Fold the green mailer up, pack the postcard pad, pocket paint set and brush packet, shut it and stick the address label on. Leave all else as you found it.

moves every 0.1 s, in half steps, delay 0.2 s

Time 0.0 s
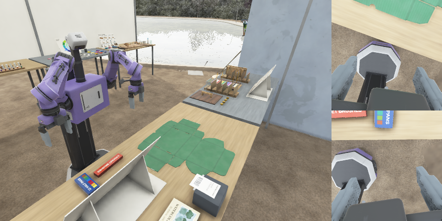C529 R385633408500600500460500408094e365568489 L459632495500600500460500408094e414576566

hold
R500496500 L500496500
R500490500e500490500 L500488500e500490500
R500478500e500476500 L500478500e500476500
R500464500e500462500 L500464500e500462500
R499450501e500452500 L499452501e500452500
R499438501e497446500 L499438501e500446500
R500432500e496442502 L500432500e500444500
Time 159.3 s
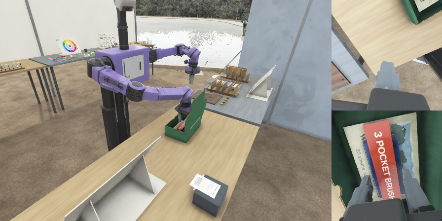C529 R534668510501600501586499450050e461599470 L547627565500600501403500475000e531577647

R414460439526518478500 L456622445499542499500
R411480423530520473500e354514375 L456624445499542499500
R418488410532522472500e339524391 L459616448499540499500
R434492398534522472500e336526412 L469586463
R449492387534524472500e338522434 L481550479497516500500
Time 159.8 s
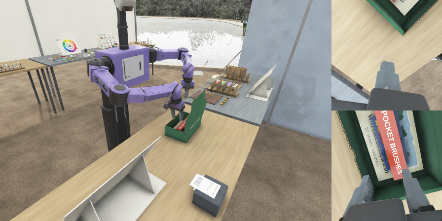C529 R520659499517597516580496440050e439598447 L539651555500600501400500502000e536584637

R469492381533524471500e354516454
R484492376533524471500e374512471
R504492372531522469500e400512484
R522492370531522469500e430512493
R542490370531522469500e460520501
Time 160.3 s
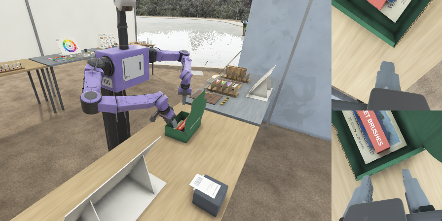C529 R514657476539586533568497427050e411602437 L537658552500600500400500509000e537587635

R552490376530522471500e486524506
R543492409522518479500
hold
hold
hold
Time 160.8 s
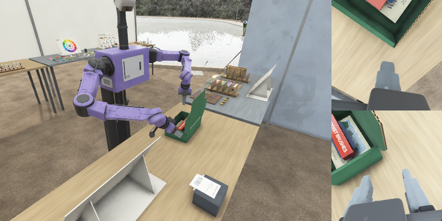C529 R521656455557571541558500419050e407605437 L537658552500600500400500509000e537587635

hold
hold
R524500495501500496460 L477506460
R546500491505500491460 L455512420e527512413
R566500491508500488461 L435516385e531520376
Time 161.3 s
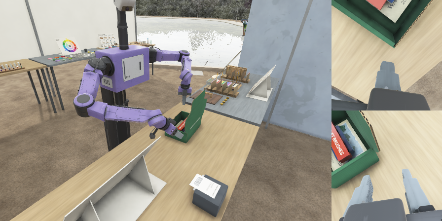C529 R522656454558571541557500418039e408605438 L536658551500600499400500509000e537587634

R572504496508500488500 L429522377e525520365
R563502512505500491500 L438536393e513528381
R549500532 L452550420e504530405
R536496547501500496500 L470550453e498530441
R527498553 L484542477e496526469
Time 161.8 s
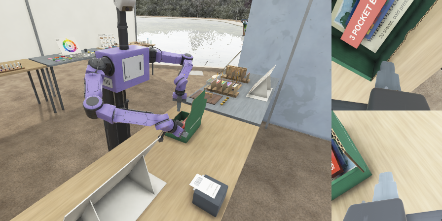C529 R535656455562565544558500418000e418609441 L525663530500600500400500509000e542591611

R517498540 L494532492
R508500524 L497526497
L500518500
hold
hold
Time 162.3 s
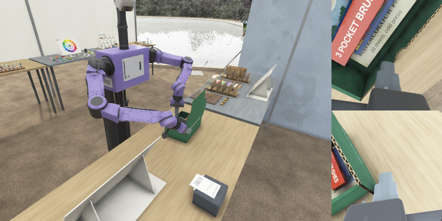C529 R538656462563564544558500418000e421609442 L523669527500600499400500509000e541594607

hold
L499514501501500501500
hold
R504500498
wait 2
R503502497
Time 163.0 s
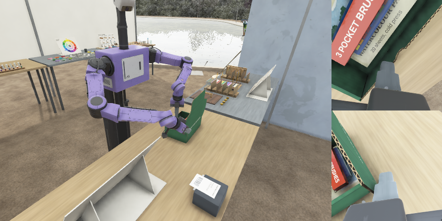C529 R538656462563564544558500418000e421609442 L523669527501600500400501509000e542594606

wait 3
R487502499
R475502501
R462502503
R459500509
R459498514e457498490
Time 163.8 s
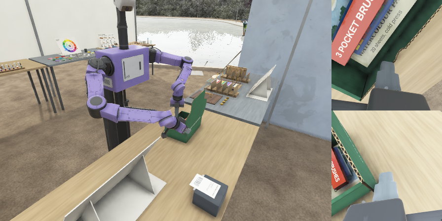C529 R536656462563564544558500418000e418609441 L523669527500600500400500509000e542594606

R461496521e460496490
R463494528e461496491
R465490538e467492491
R471484552e474490492
R480480563e484490493
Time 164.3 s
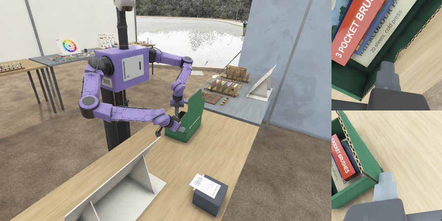C529 R528655465563564544557499418000e410608439 L522669527500600500400500509000e542594606

R494482571e500494497
R511484576e518498501
R530490574e537504507
R543494568e551508512
R557496553e561510516
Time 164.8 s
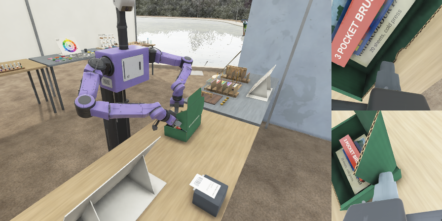C529 R525652477563564543557499418000e410607438 L522669528500600500400500509000e542594606

R565498539e566510520
R566500520e564508522
R563500509e557506521
R547500503
hold
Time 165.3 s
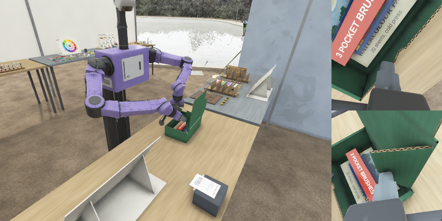C529 R536652486563564544558500418000e421608442 L523669527501600500400501509000e542594606

hold
hold
hold
R497502497
R466502496
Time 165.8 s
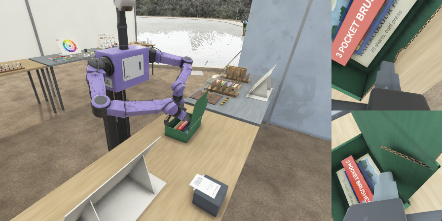C529 R540651486563564544558500418000e424609443 L523669527501600500400501509000e542594606

R430502490
R403504475499500504500e410486471
R395506463495500509500e404478471
R404508465487500520500e431470477
R417512477480500530500
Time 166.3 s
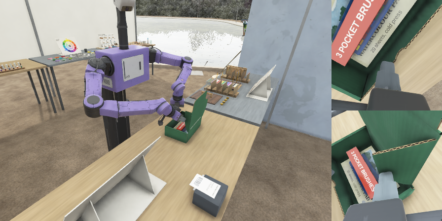C529 R527652483562565543557500418000e413607439 L523669527501600500400501509000e542594606

R432512488476500538500
R440514496472500542500
R446514499470500544500
R448514500470500544500
R449512502470500544500e541472500
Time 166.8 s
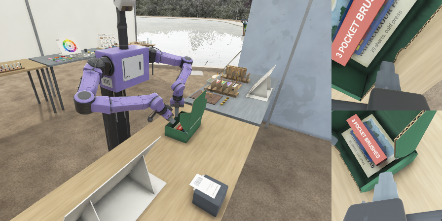C529 R513654481545583532557500418000e410600436 L523669527501600500400501509000e542594606

R450510500470500544500e547472503
R449510502470500544500e550474505
R449508502470500544500e551472507
R448508500469500545500e554472509
R450506500469500542500
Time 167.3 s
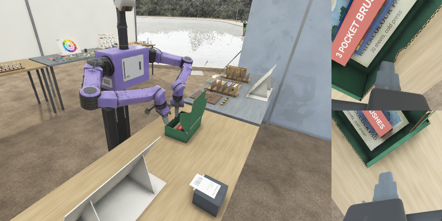C529 R503656482519597514557500418000e418594436 L523669527501600500400501509000e542594606

R466504498477500531500
hold
R493500496495500509500
hold
hold
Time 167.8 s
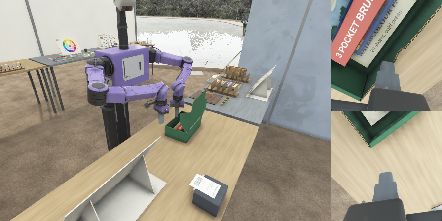C529 R496656482501600500557500418000e425590438 L523669527500600500400500509000e542594606

hold
L499502501
L499492501
L499480501
L503468506
R499500501 L520454532497500500500e502480545
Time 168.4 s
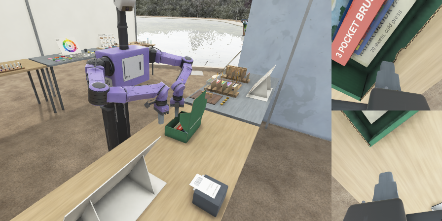C529 R496656481500600500557500418000e425590438 L522668527500600500400500509000e542594607

L540448562494500500500e497476585
L566450578485500502500e486482626
L585460582473500502500
L596470576465500503500
L603476569459500503500
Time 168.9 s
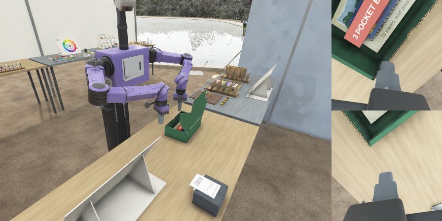C529 R496656482500600500557500418000e425590438 L531659537499600493400500509000e540590623

L606480563455500504500
L607482556453500503500
L606488544452500505500
L604492529451500503500
L604496512451500503500
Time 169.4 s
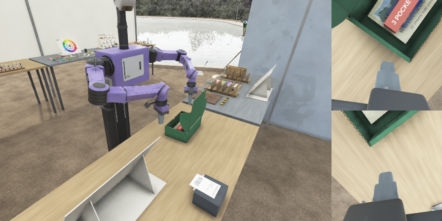C529 R496656482500600500557500418000e425590438 L551655549496593464400499509000e530587648

L605500499452500502500
L606504489452498502500e501520496
L600504484455498502500e509532481
L575504487466498501500e507528484
Le505518488
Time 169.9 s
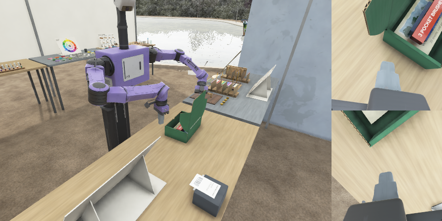C529 R496657482500600500557500418000e425590438 L571655550494577436400499509000e528589650

hold
hold
hold
hold
hold
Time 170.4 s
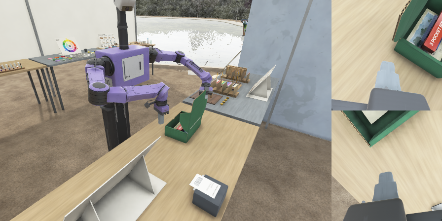C529 R496656482500600500557500418000e425590438 L577656549494571430400500509000e529591649

hold
R520506535 L515500481494500500500
R541512571e571508533 L528500464490500502500
R559516601e597510549 L538502448487500502500
R566518614e604514561 L538504442487500502500
R566518617e600516569 L519502441489500500500
R562522612e590520573 L495500444
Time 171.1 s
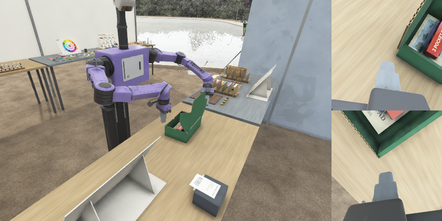C529 R502658492500600500557500418000e438591444 L581656543493567426400500509000e532595643

R549536592e572526567 L475498447
R535550568e550532555 L467498453
R521550539e527532536 L473500467
R511540518 L485500481
R504532507
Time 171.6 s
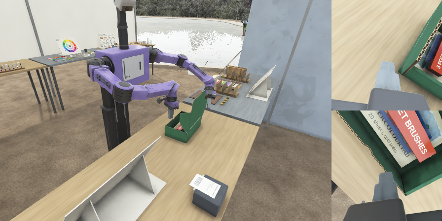C529 R513665511499600500557500418000e451596457 L579656533493564424400500509000e534596638

R500526503
R500518500 L499498499
hold
hold
hold
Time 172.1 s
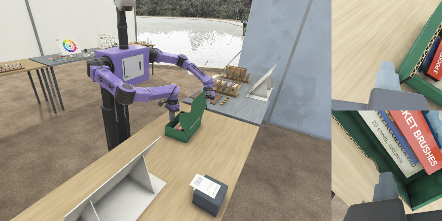C529 R514669512500600500557500418000e452598458 L578656531493564424400500509000e534596638

hold
hold
L503502500
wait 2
L496502513
L487502526
L477502533
L467500532
L460498528
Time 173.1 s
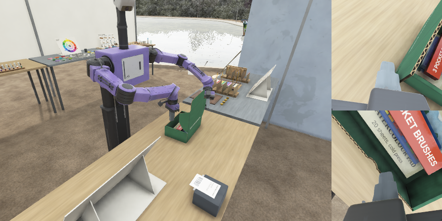C529 R514669512500600500557500418000e452598458 L577656534493564424400500509000e533595641

L453494521
L444488510
L436482501
L431480483
L431482466
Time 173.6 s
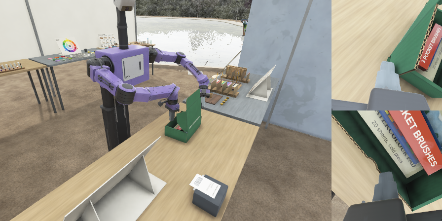C529 R514669512500600500557500418000e452598458 L568655538494564424400500508000e529592648

L440486444
L452492431
L473494420
L490496417e531518444
L509498423
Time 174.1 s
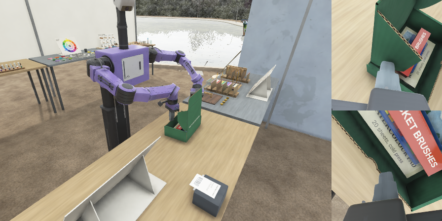C529 R514669512500600500557500418000e452598458 L556652531494565424400500508000e531591645

L522500433
L521500454
L515500473
hold
hold
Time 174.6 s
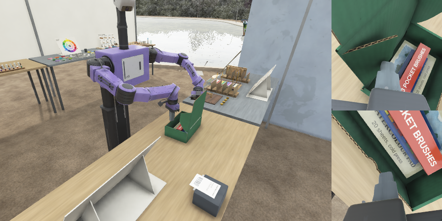C529 R514669512500600500557500418000e452598458 L558652518493565424400500509000e535594636

hold
L500500503
L487500532
L476500567
L478498600
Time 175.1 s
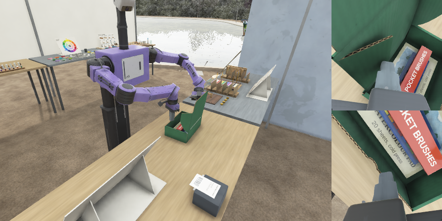C529 R514669512500600500557500418000e452598458 L558651518493564424400500509000e535594637

L490490616506500500500
L504464613518500498500
L515434604532502497500
L522408591544502497500
L526396587549500497500
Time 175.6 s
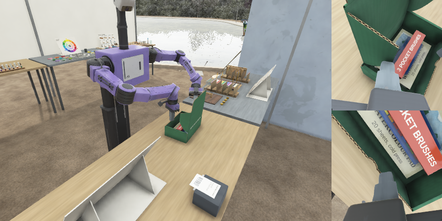C529 R514669512501600500557500418000e452598458 L555648537494568427400501509000e527587652

L528390584552500497500
L527394580551500495500
L521422560539500496500
L514454535
hold
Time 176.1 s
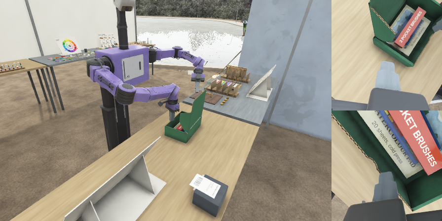C529 R514669512501600500557500418000e452598458 L559628553496587451400500509000e525581655

hold
hold
hold
R497502500e499508501 L513508477511510500540e530508462
R497492500e500494497 L527516454521522498540
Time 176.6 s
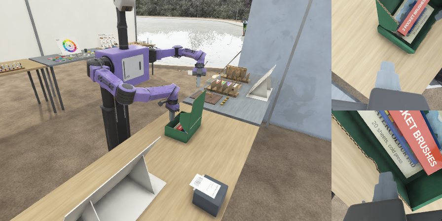C529 R514669512500600500557500418000e452598458 L561624556497591458400501509000e525580654

R499480499e500486494 L537522434530530495540
R500468492e498478490 L543522425534534493540
R483456468e476476470 L541520424534534493540
R465448440e454470449 L541520424535534492521
R450446415e433468434 L541520424534534490500
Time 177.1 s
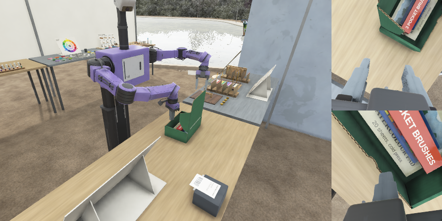C529 R514666511500600500557500418000e451596456 L567627547493596473403500525079e537581635

R441450402e420466431 L540520419534534490500
R438458393e411470434 L525518409529530492500
R437464392e402480438 L506514396525526493500
R435468391e396482444 L480510389517518494500
R434470392e396482453 L460506384
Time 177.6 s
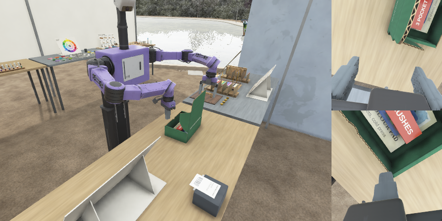C529 R504657495501600500557500418000e436590443 L574631531493600496411496545088e543580606

R432472391e395480460 L446504384
R432472391e396486468 L444502390
R434472389 L456502421
R438474396
R453480424
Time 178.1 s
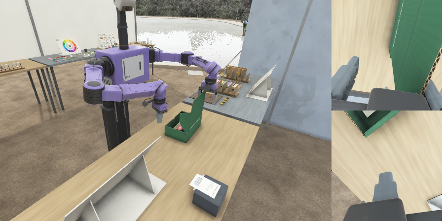C529 R491651473501600500557500418000e415587435 L566632508495600503414494551088e539579584

R473488459
hold
hold
L501500499
hold
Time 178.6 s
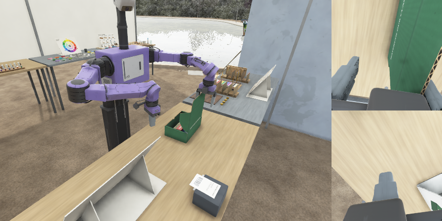C529 R484648462500600500557500418000e405585433 L564633505496600502414495550088e539579583

hold
hold
hold
hold
R500500503 L499498501
hold
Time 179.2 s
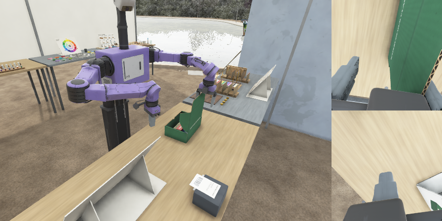C529 R484648461500600500557500418000e406585433 L564633505496600502414495550088e539579583

hold
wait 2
L500508500
L499516501
L499522501
L497524503
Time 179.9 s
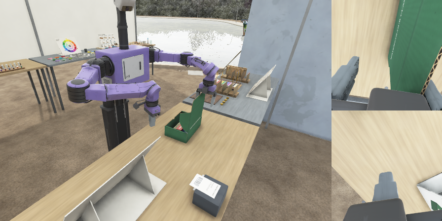C529 R484648462500600500557500418000e406585433 L564633505496600502414495550088e539580583

L488518508
L479512513
L470512518
L468514520
L467514521
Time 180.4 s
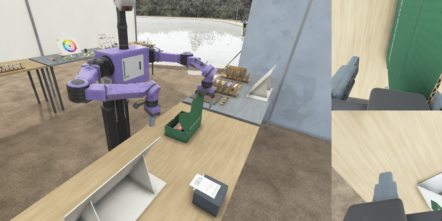C529 R484648462500600500557500418000e406585433 L561635506496600502414495550088e540580586

L467516521e510508531
R501500499 L467516521499500499500e510508534
L468518520498500496500e508510532
L470522518497500494500e508508532
L471526517496500493500e507512534
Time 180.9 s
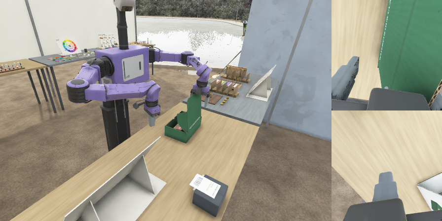C529 R484648462500600500557500418000e406585433 L554636510497600502414496550088e541580592

Re500502500 L476536514494502489500e505516532
Re500502500 L485546510491502486500e504522531
L493564504489500482500e502532530
L504580498488500478500
L519584491483500471500
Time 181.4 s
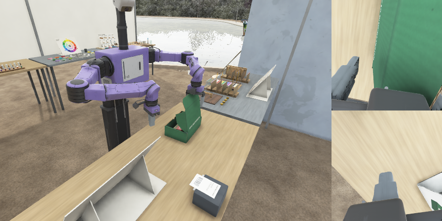C529 R484647462500600500557500418000e406585433 L549640513505600497414505550088e542582598

L525562485482500470500
L517506491488500481500
L504446498496500496500e503478506
L496402502504500507500e503458500
Re500504500 L490382505509502514500e501446493
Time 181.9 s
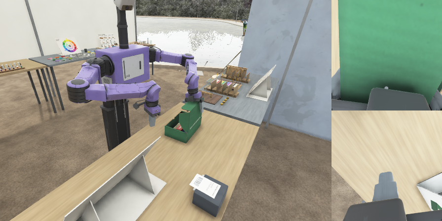C529 R484648462500600500557500418000e406585433 L552648512519598489416522549088e542586601

L492372503511502518500e498438485
L496372502513502521500e495436476
L517382488512500522500
L536400476512500522500
L537432475509500517500
